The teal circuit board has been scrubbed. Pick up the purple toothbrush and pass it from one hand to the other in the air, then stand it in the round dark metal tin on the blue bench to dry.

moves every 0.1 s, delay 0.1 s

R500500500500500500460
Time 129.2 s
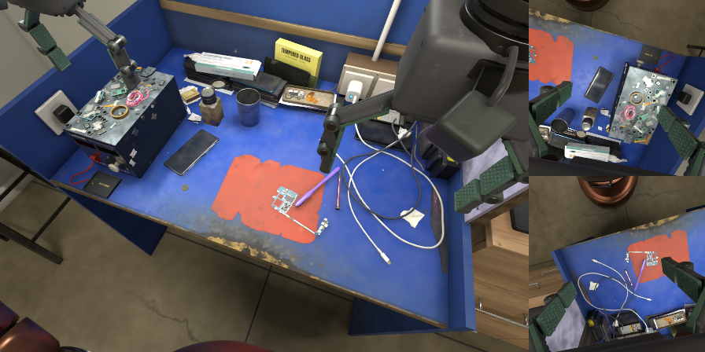C558 R535564285500600500406500533138e594530229 L424574345500600500406500533138e379548280

R501505509500501500460
R501513524500502500460
R502523539500504500460 L500499499
R502531550500506500460e489511529
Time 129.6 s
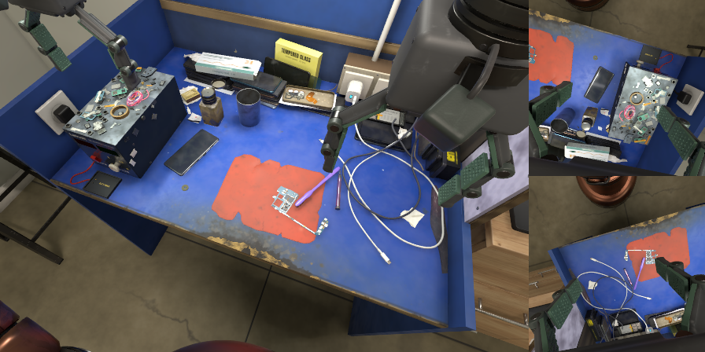C558 R536566290500600500406500534120e594531231 L424574345500600500406500533138e379548280

R502535553500509500460e487512530
R502538553501511500460e486513530
R502540552501512500460
R502543551501512500460
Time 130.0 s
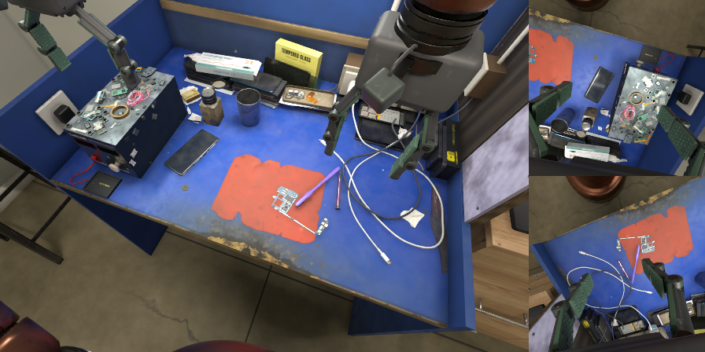C558 R536578307500600499410500544083e589535241 L424574345500600500406500533138e379548280

R502545548501513500460
R502548545501514500463
R502551541501515500500e491521526
R502555537501515500500e492521524 L500500500
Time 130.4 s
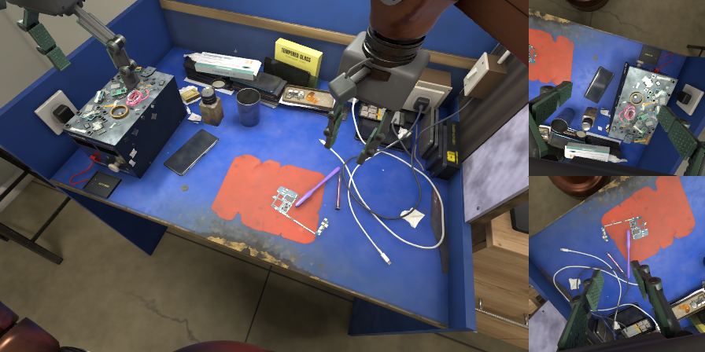C558 R536593324500600499418500557047e585542252 L424573345500600500406500533138e379548279

R501558530501515500500
R500559524501515500500
R501556516501512500500
R500549510
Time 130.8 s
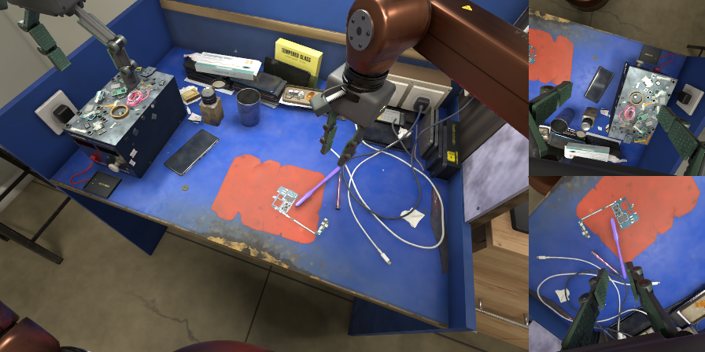C558 R537613334500600499429501571033e583549260 L424574345500600500406500533138e379548279

R500534504501503500500
R500518501
hold
hold
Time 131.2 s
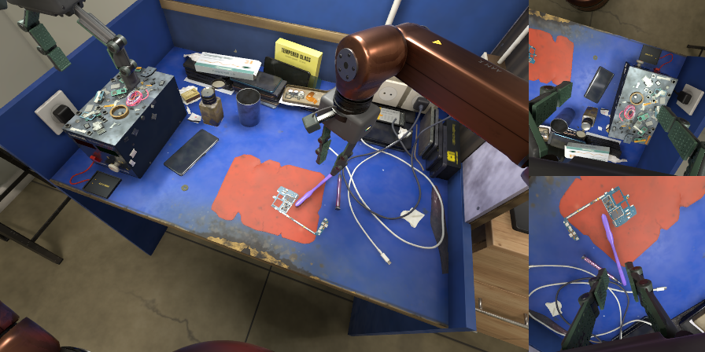C558 R537624336500600500432500574033e584555263 L424573345500600500406500533138e379548279

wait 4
R500498499
hold
hold
hold
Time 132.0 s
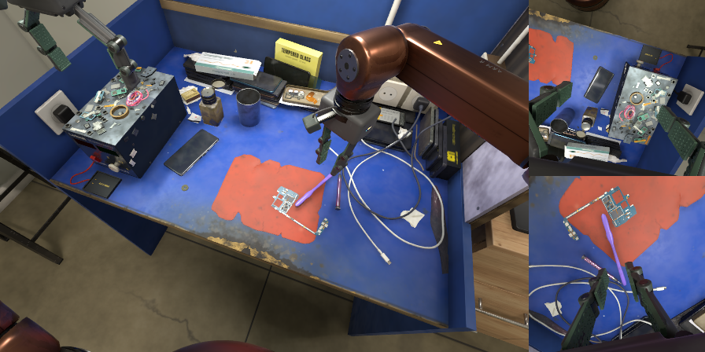C558 R537624336500600500432500574033e585555263 L424574345500600500406500533138e379548279

R501502500
R503512502
R504524504500499500500e502508504
R505535504500498500500
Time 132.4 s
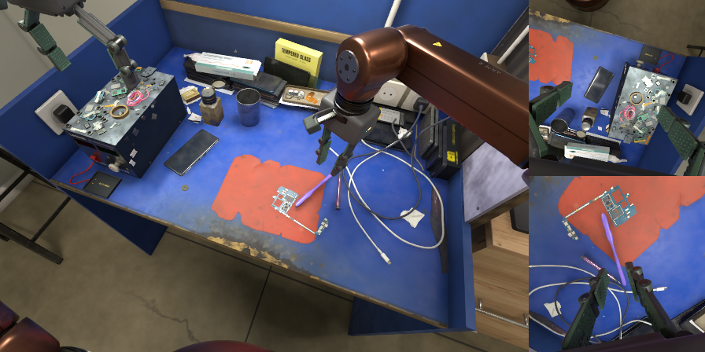C558 R537626336500600500432500574033e585555263 L424574345500600500406500533138e379548280

R504539503
R503537502
R502531501
R501525500
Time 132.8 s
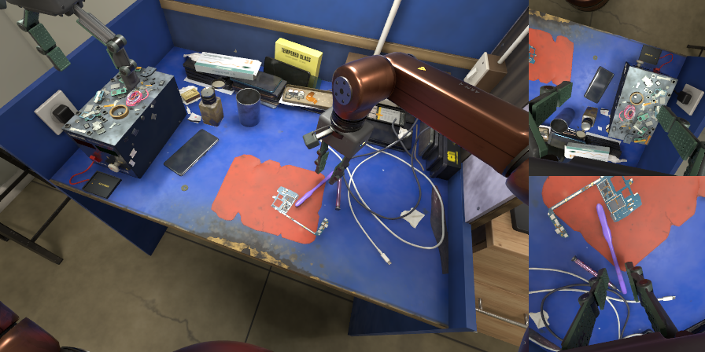C558 R538638337500600500431500572033e586560265 L424573345500600500406500533138e379548279

R500518500
R500510500
hold
R500500499
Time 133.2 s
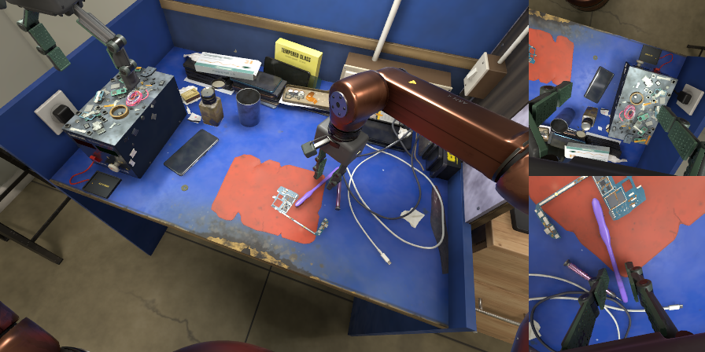C558 R538644337500600500431500572033e587563267 L424573345500600500406500533138e379548279

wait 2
R500500500500499500467 L510497501500504498460
L519495503499508495460e508500509
L524493504499513492460e509502512
L522495504498515490464e506507513
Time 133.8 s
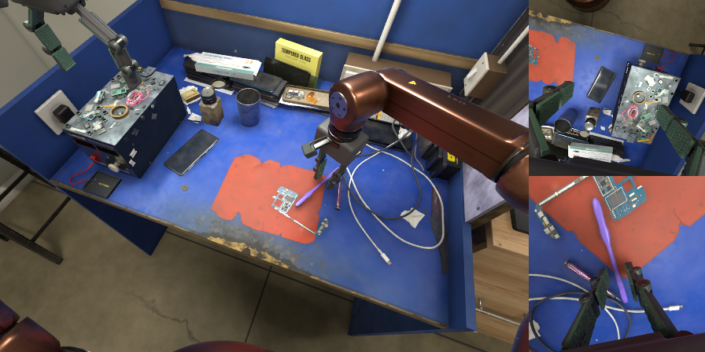C558 R538644338500600500430500572028e587563267 L427573346502600500407502536131e380548280

L519496503499517489500
R500496499 L517496502499517488500
R500484499500501501500 L517496501500517488500
R498470499501503503500e499486493 L517496501500517488500
